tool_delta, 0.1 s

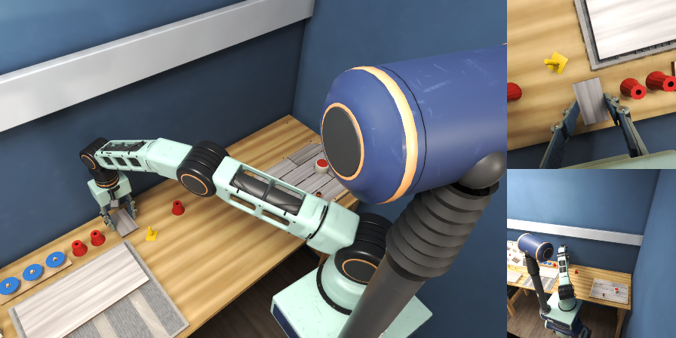R -374 950 678, 0 100 0, -75 0 -66, 56. Base. Camera 975, 3 72 69, 100 -4 0

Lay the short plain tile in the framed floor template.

R500500500500500500490
